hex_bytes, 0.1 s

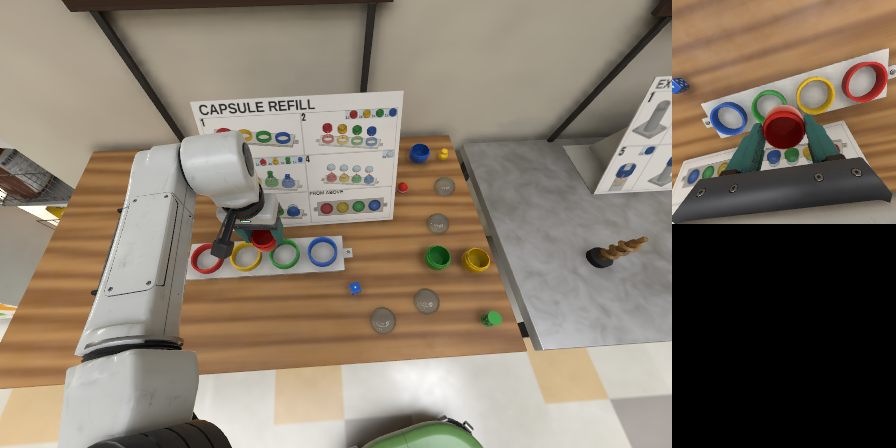R -150 498 238, 1 100 0, -100 1 3, 55. Base. Head -15 62. Camera 607, 0 88 47, 100 0 0

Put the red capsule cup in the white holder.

83292C8037FD80185A7FA800800800800800
